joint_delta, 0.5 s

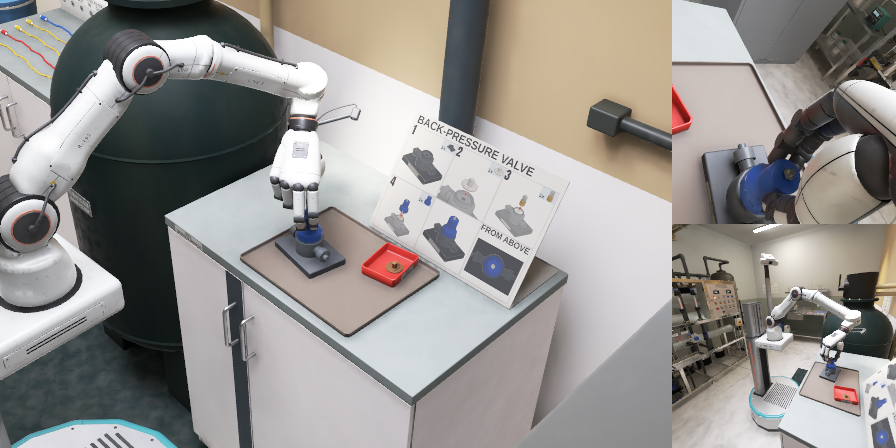R joints 11 43 75 -61 108 106, 604 -228 973, 1 -2 -100, -81 -59 0, 27, tips 21 43 176, 34 91 177, 9 91 177, -14 60 80, -31 59 72. Torso joints 565. Camera -477 -1287 2055, 60 54 -59, 68 -73 2

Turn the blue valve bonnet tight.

R599643248581834730485t505532488i497485495m499484494r500500499l501500500
